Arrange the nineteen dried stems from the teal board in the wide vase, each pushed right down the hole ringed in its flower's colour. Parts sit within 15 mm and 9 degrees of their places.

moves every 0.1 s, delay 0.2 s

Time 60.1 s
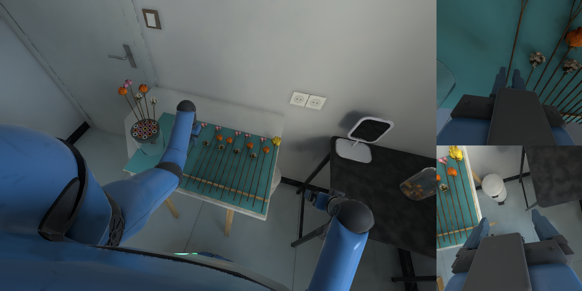C555 R591668311521585549592500462094e552656218 L468700398501600500595499468018e459637318 E522554

L501507500
L500502500
hold
L500500499500500500482
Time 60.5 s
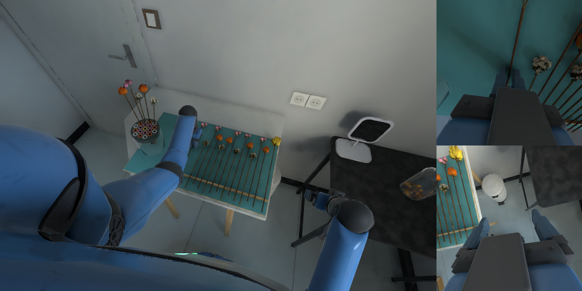C555 R591668311521585549592500462094e552656218 L468706398500600500595500467018e460637318 E522554

hold
L500500500
hold
hold
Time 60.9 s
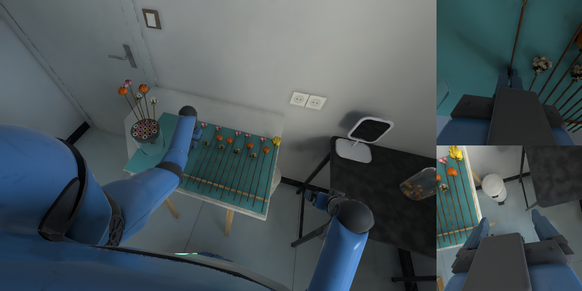C555 R591668311521585549592500462094e552656218 L468707398500600500595500467005e460637318 E522554

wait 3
L500490500501500499500
L500479501503500499500
L499469501508499498500
L498462501513499496500
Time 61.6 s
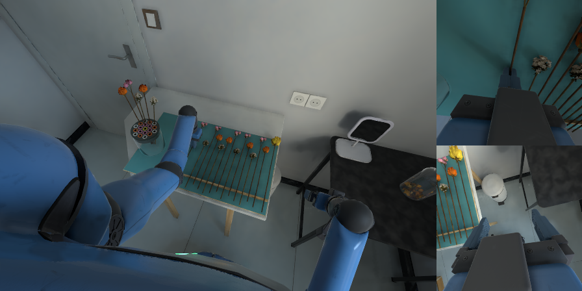C555 R591668311521585549592500462094e552656217 L468705398500600501595500467004e460637318 E522554

L497458501516500495500
L496458501516500496500
L494459500517500496500
L492459499517500495500
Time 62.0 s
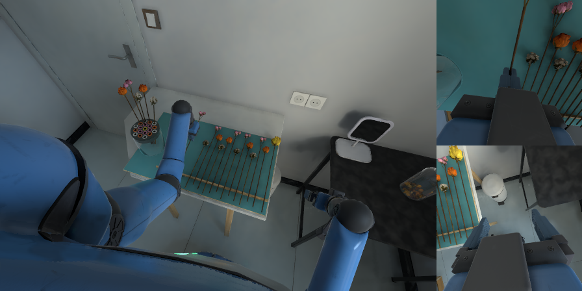C555 R591668311521585549592500462094e552656218 L467689399505598519595501468004e458644308 E522554

L491459497517500495500
L489458497517500495500
L487457496518500495500
L484456495518499495500
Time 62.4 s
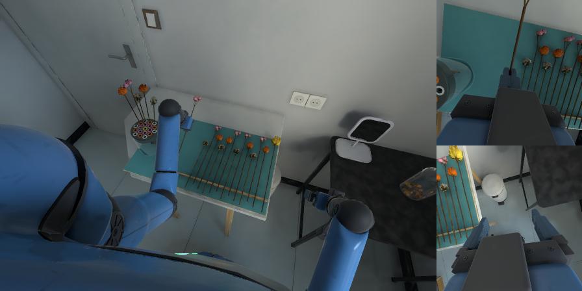C555 R591668311520585549592500462094e552656218 L464670398512589544595502469004e455649298 E522554

L482456495517499495500
L480457496517500495500
L477457498518500495500
L474458499518500496500
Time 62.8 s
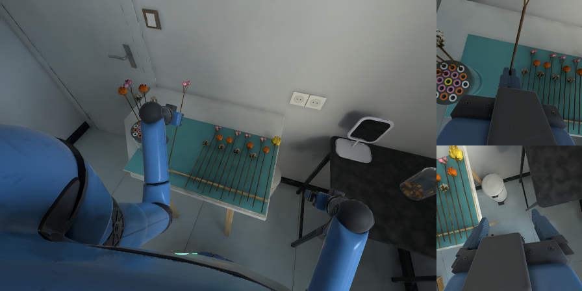C555 R591668311520585549592500462094e552656218 L457651396518573566595503470004e452652291 E522554

L472459501518500496500
L471462503517499495500
L470466506517499495500
L469469510518500495500
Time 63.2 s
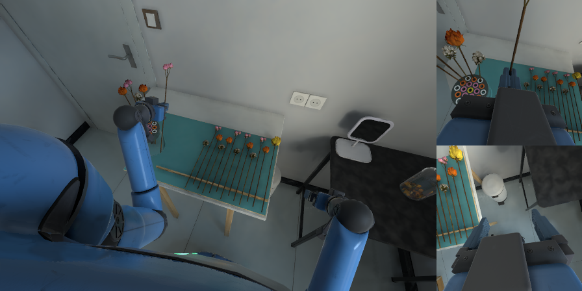C555 R591668311520585549592500462094e552656218 L446632395523552583596504471004e448653287 E522554

L468475516518500495500
L469481519517499496500
L474491520514499496500
L480501520512499497500
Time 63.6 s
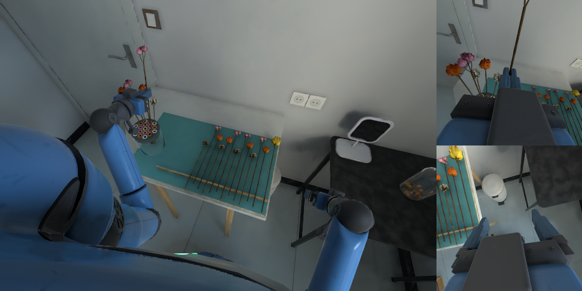C555 R591668311520585549592500462094e552656218 L432618400526526593596504472004e443652288 E522554

L489507514508499498500
L496509506
L499506502
hold
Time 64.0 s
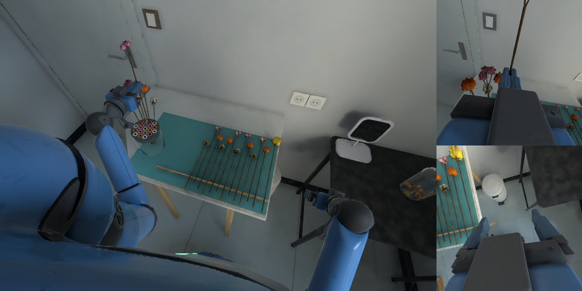C555 R591668311521585549592500462094e552656217 L424617408525508596596504474004e441651289 E522554

hold
hold
L500505499
L500510499
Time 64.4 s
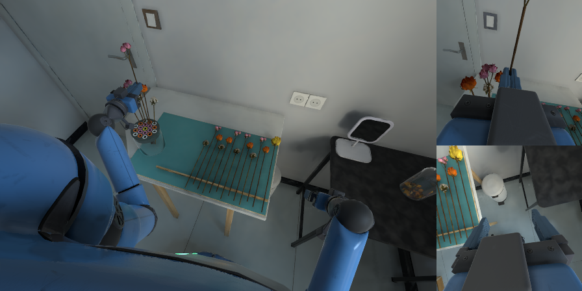C555 R591668311521585549592500462094e552656218 L423619408525508596597504474004e441651289 E522554

L500513499
L499514499
L499519498
L498526498
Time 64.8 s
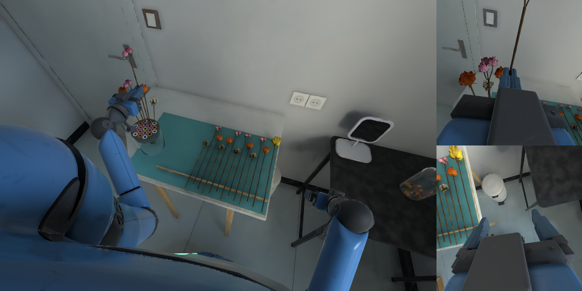C555 R591668311521585549592500462094e552656218 L423623408525508596597505474004e442652287 E522554

L498533498
L498537498
L497538498
L497537497
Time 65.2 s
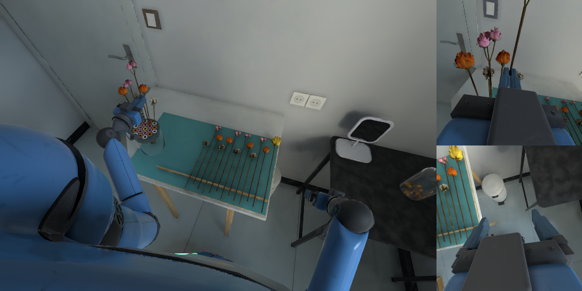C555 R591668311521585549592500462094e552656218 L422636407525507596597505474004e444653283 E522554

L498532497
L499525498
L499517499
L499511500
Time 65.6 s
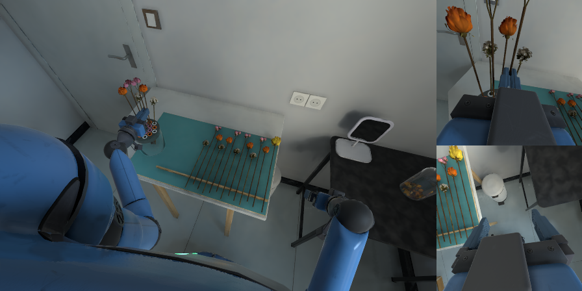C555 R591668311521585549592500462094e552656218 L421651406525507596597504474004e445654280 E522554

L500505500
hold
hold
hold
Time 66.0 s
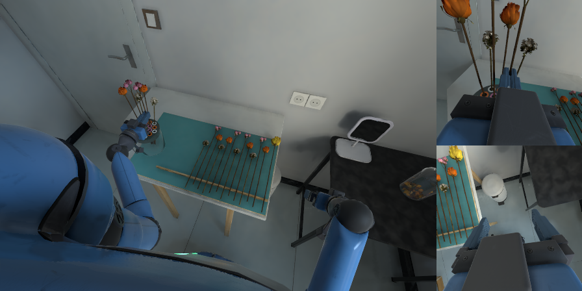C555 R591668311521585549592500462094e552656218 L421655406525507597597505474004e445654280 E522554

L500500501500500500500
hold
hold
L500500500
L500500500500500500500
hold
hold
hold
L500500500500500500510
L500500500500500500509
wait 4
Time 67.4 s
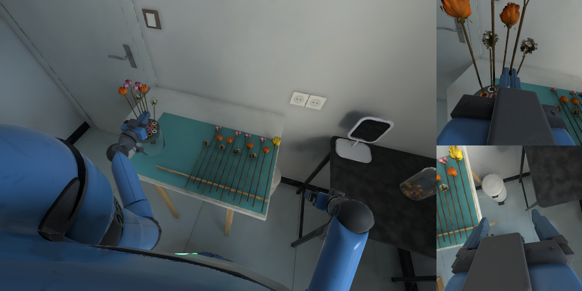C555 R591668311521585549592500462094e552656218 L421655406525507597597504474007e445654280 E522554

L499499498500500500505
L497500489
L497501481498501501500
L504504481492501503500
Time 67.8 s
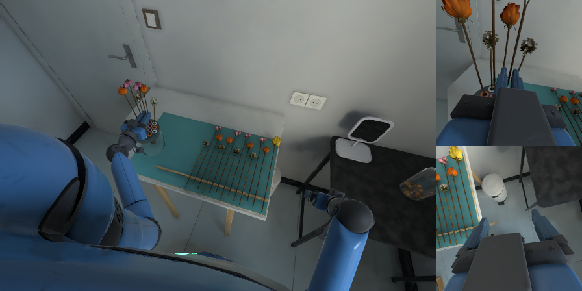C555 R591668311521585549592500462094e552656218 L421655405525507597597504474013e445654280 E522554

L512506485486501504500
L521510488484500504500
L527513490483500504500
L531514492482501505500
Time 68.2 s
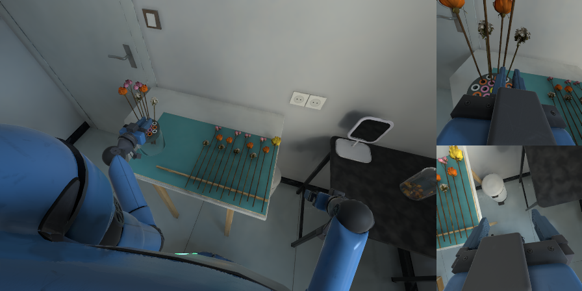C555 R591668311521585549592500462094e552656218 L424657398525523594596505473018e448655275 E522554

L533514493482501505500
L535515492482500505500
L536516493482500505500
L537516494482500504500
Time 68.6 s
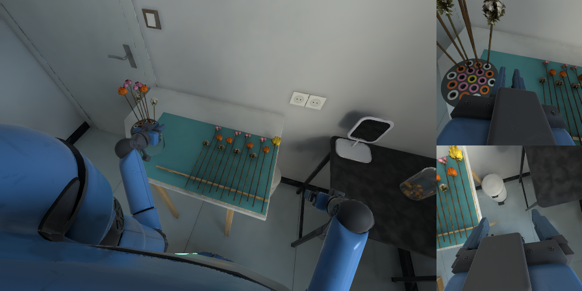C555 R591668311521585549592500462094e552656218 L438664394523549584596504471018e451655272 E522554

L537516494483500504500
L538517494483501505500
L538517494482501505500
L537518495482501504500
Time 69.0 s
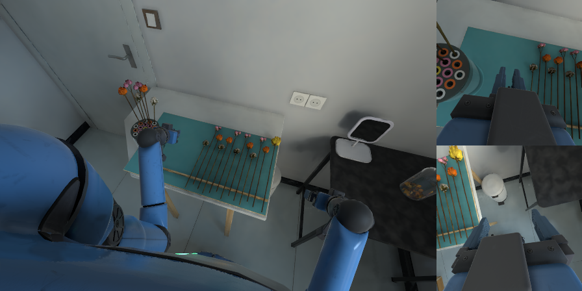C555 R591668311521585549592500462094e552656218 L455671391518571568595504471018e452655275 E522554

L537517495482501504500
L536517495482500505500
L535518495482500505500
L534518495482501504500
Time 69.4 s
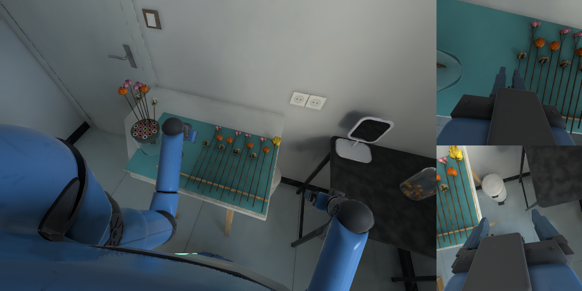C555 R591668311521585549592500462094e552656218 L471679389513588546595502469018e456653285 E522554

L531518495482501504500
L528519495483500504500
L525520496483500504500
L518519496486501504500
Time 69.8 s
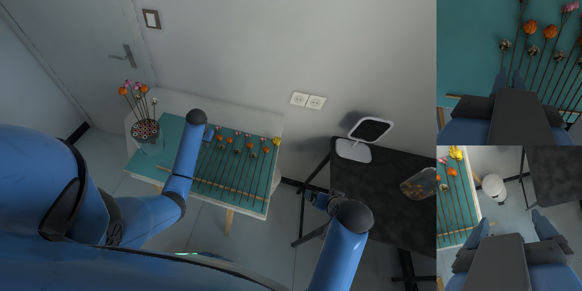C555 R591668311521585549592500462094e552656218 L486688386506598520595501468018e462649298 E522554

L511518497490501503500
L504516498494500501500
L501512499
L500507499
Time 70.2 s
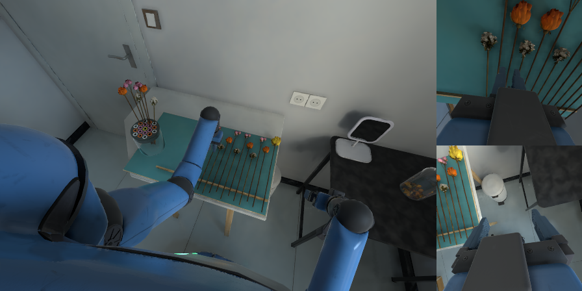C555 R591668311521585549592500462094e552656217 L493697385500600500595500468018e468643308 E522554

hold
hold
hold
hold
hold
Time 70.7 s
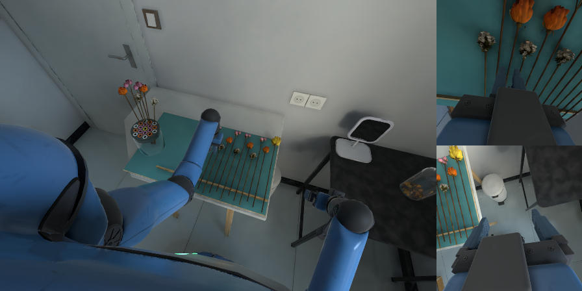C555 R591668311521585549592500462094e552656218 L493699385501600500595499468018e468643309 E522554

L499499501
hold
hold
L501501500
L500508500
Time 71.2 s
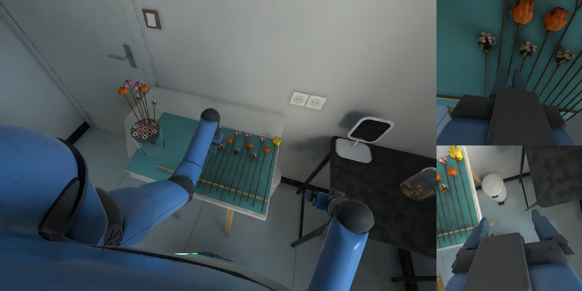C555 R591668311521585549592500462094e552656218 L493699385501600500595499468018e468642309 E522554

L500515500
L500517500
L500514500
L500508500
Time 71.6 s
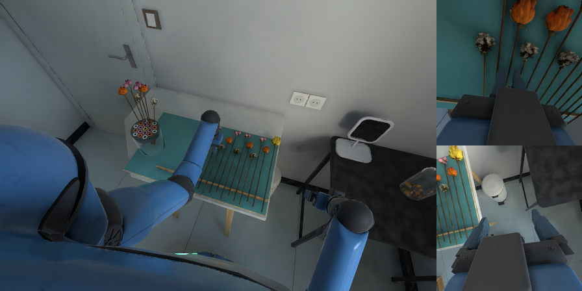C555 R591668311521585549592500462094e552656218 L493703385500600500595499468018e468642309 E522554

hold
hold
L500499500500500500482
hold
hold
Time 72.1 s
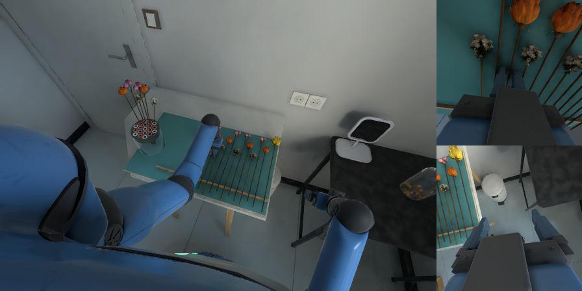C555 R591668311521585549592500462094e552656218 L493707385501600500595499468018e469642309 E522554

hold
hold
hold
hold
hold
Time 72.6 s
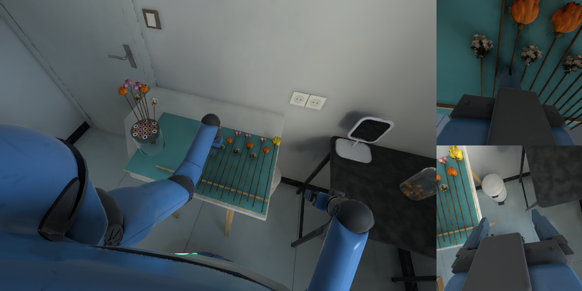C555 R591668311521585549592500462094e552656218 L493707385501600500595499468004e469642309 E522554

L500490500501500500500
L499479501503500500500
L495468502508500499500
L491461503513500497500
L486457505515501497500
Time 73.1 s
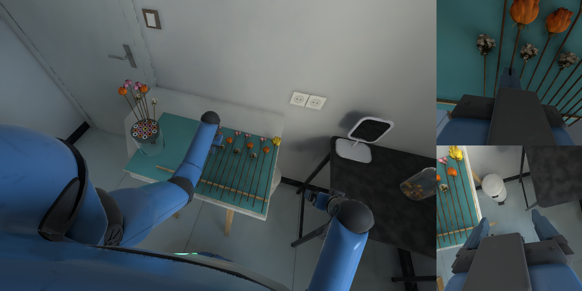C555 R591668311521585549592500462094e552656217 L492700385501600504595500468004e468643308 E522554

L482457506517501497500
L480458507518500496500
L479459507517500496500
L478458507517501497500
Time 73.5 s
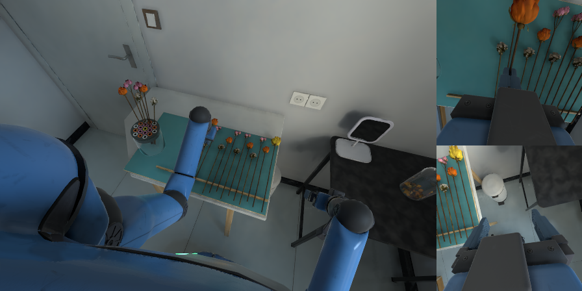C555 R591668311520585549592500462094e552656218 L486681388506596528595503467004e464648299 E522554

L477457508518501497500
L476457508518501497500
L475457507518500496500
L474457508518500496500
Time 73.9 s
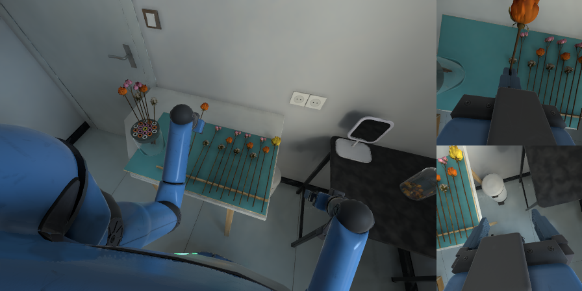C555 R591668311520585549592500462094e552656218 L476662391512584552594507468004e459651292 E522554

L473457508517501497500
L472458508517501497500
L472460508518500496500
L471462508518500496500
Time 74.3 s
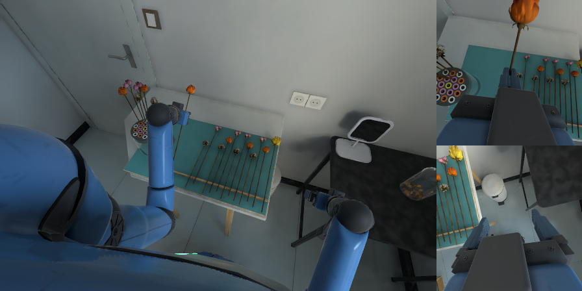C555 R591668311520585549592500462094e552656218 L464643394517567572594510469004e455652289 E522554

L470465508518501497500
L470468508518501497500
L470473509518500496500
L471478510518500496500
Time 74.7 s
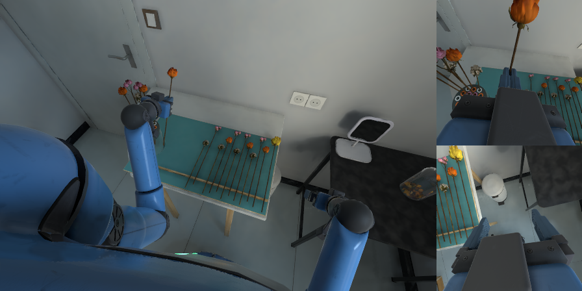C555 R591668311520585549592500462094e552656218 L451627398521544587595513471004e450653287 E522554

L473484510517501497500
L478491509515501497500
L483498509512500497500
L490503507508500498500
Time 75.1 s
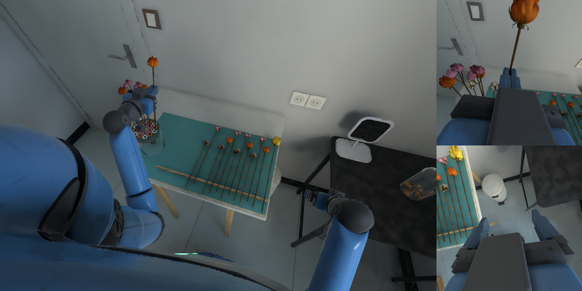C555 R591668311520585549592500462094e552656218 L439618403524518595595515473004e447653285 E522554

L495506503504500499500
L498505501
hold
hold
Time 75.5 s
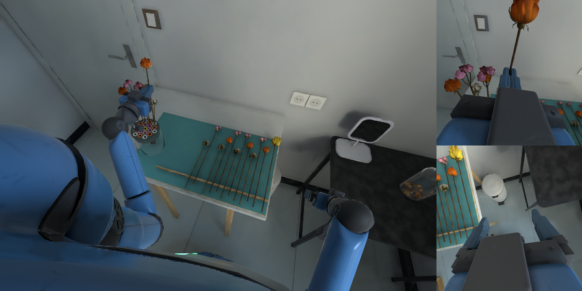C555 R591668311521585549592500462094e552656218 L435619405525508597595515474004e446653283 E522554

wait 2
L500505499
L499510499500500501500
L498512499
L497514499
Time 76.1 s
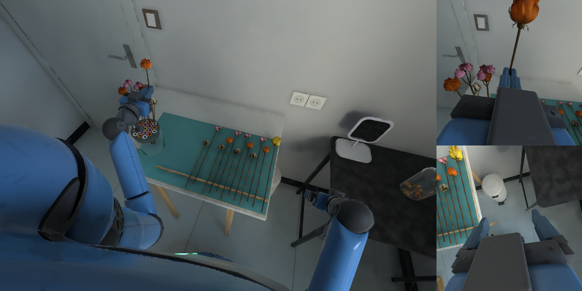C555 R591668311521585549592500462094e552656218 L435620405525508597595515474004e446653283 E522554

L496520499
L495526499
L495533499
L494537499
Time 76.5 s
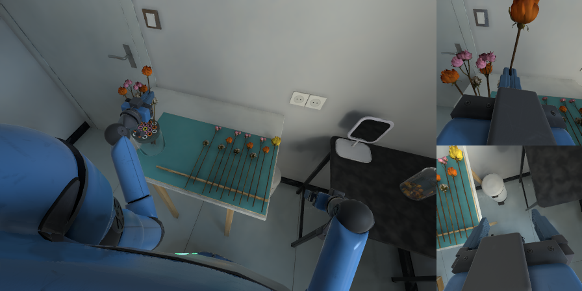C555 R591668311521585549592500462094e552656218 L433627405525508597595516474004e447654280 E522554

L493538498
L493536498
L494531499
L496524499
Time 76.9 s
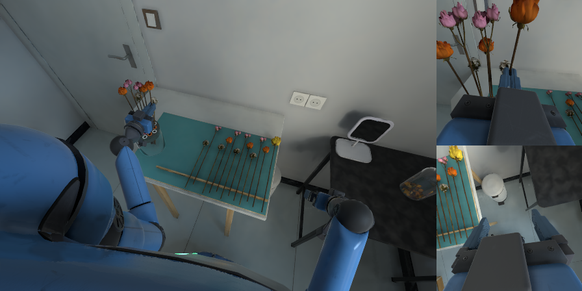C555 R591668311521585549592500462094e552656218 L431643404525508597595516474004e448655276 E522554

L498517499
L499510499
L499505499
hold
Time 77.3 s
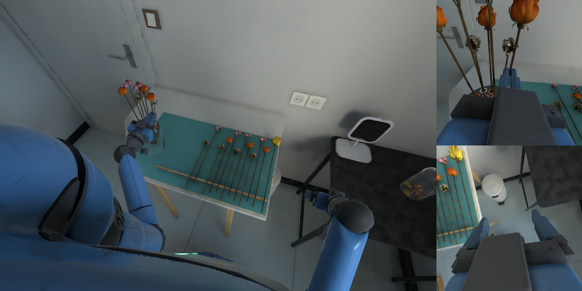C555 R591668311521585549592500462094e552656218 L429655404525508597595516474004e449655275 E522554

hold
hold
L500501501499500500510
L500501500500500500509
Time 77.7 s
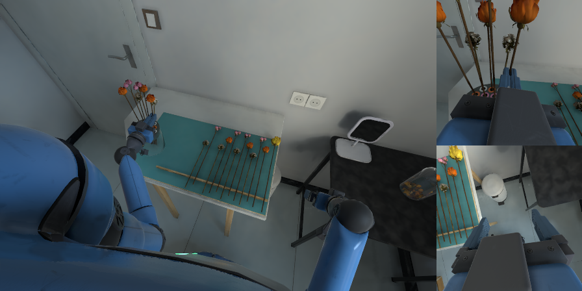C555 R591668311521585549592500462094e552656218 L429656404525507597595516474004e449655275 E522554

L500501500500500500500
hold
hold
hold
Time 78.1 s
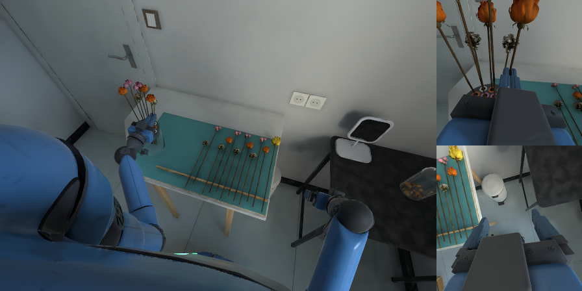C555 R591668311521585549592500462094e552656218 L429656404525508597595516474010e449655275 E522554

L499499495500500500505
L497499486499500500500
L498500482495500501500
L503503484490500502500
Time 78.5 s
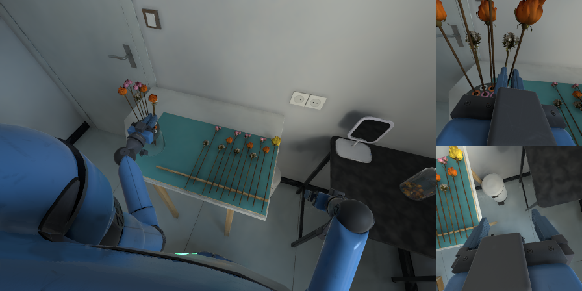C555 R591668311521585549592500462094e552656217 L428656402525508597595516474013e449655274 E522554

L509507487485499503500
L514510490483499504500
L519512492482500504500
L521513494482499504500
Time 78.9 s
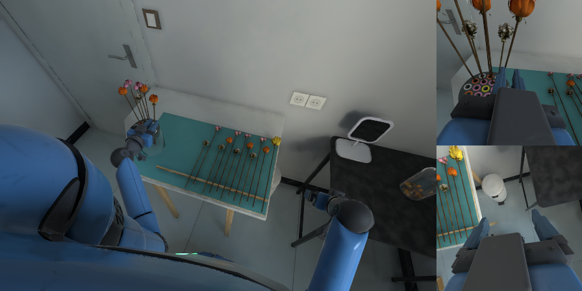C555 R591668311521585549592500462094e552656218 L431658395523526594595515473018e451656270 E522554

L523513494482499504500
L525514494482499503500
L526516495482499503500
L526516496482500504500
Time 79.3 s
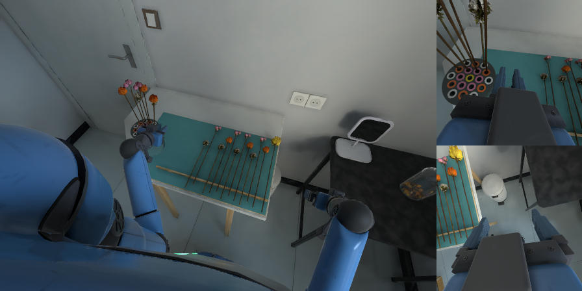C555 R591668311521585549592500462094e552656218 L440664392520552583595512470018e452656270 E522554

L528516497482500504500
L528518497482499504500
L528518497482499504500
L528518497482500503500
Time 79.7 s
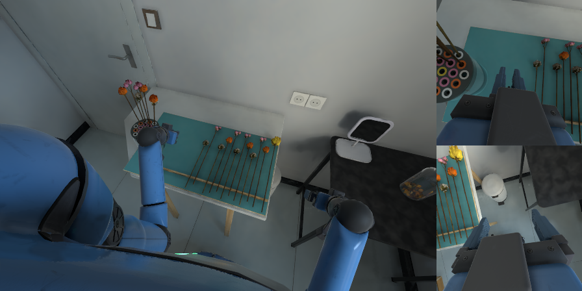C555 R591668311521585549592500462094e552656218 L453672390515574566594510468018e452655276 E522554

L528518497482500503500
L526518498482499503500
L525518498482499503500
L523519497482500504500
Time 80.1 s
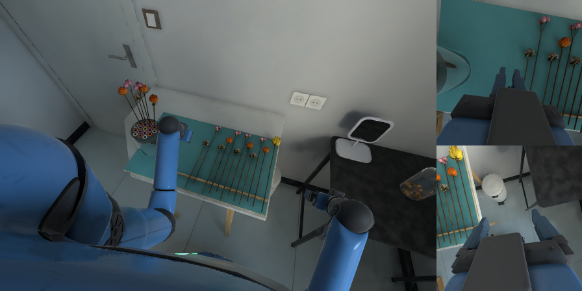C555 R591668311521585549592500462094e552656218 L465680389509590543594506467018e455653286 E522554

L521520497482500504500
L519520498482499503500
L515519498484499503500
L510518497487500502500
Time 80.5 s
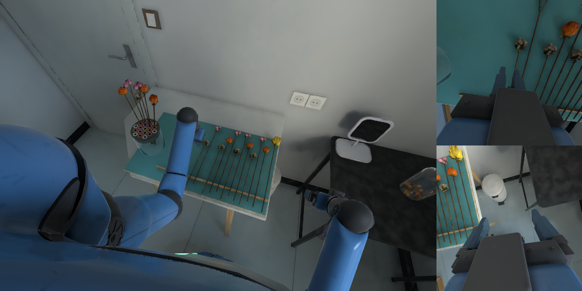C555 R591668311521585549592500462094e552656218 L475689388503598517594503467018e460648299 E522554

L505516497491500501500
L502515499
L500510500
L500504500500500500500
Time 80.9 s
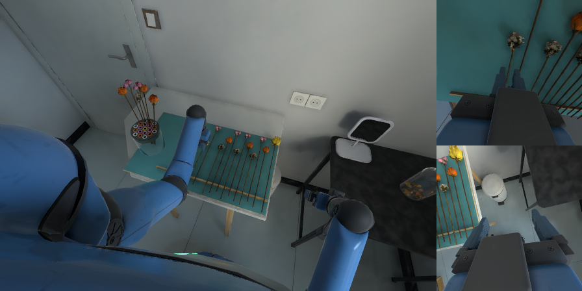C555 R591668311521585549592500462094e552656217 L479697387500600499595500468018e463643309 E522554

hold
L500500500
hold
L500504499
L500512499
